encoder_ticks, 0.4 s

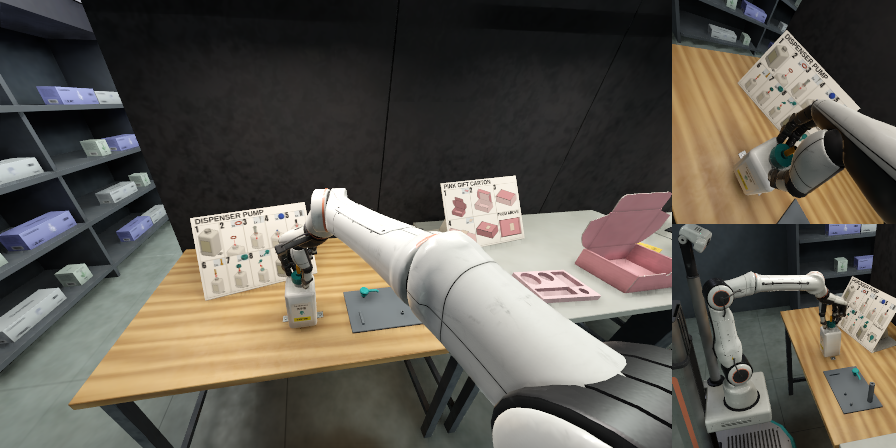R joints -14 -10 111 1 50 -37, 545 180 925, 1 -1 -100, 86 51 1, 51, tips 21 30 176, 34 103 178, 9 103 178, -14 57 94, -31 55 84. Torso joints 280. Base. Camera 31 144 1374, 87 -13 -48, -14 -99 0
1889,1936,3310,2058,2622,1622,51,21,30,176,34,103,178,9,103,178,-14,57,94,-31,55,84,280,0,0,2048

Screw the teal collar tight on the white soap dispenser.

1967,2010,3237,2222,2806,1130,51,22,31,176,34,103,178,9,103,178,-14,57,94,-30,55,84,280,0,0,2048
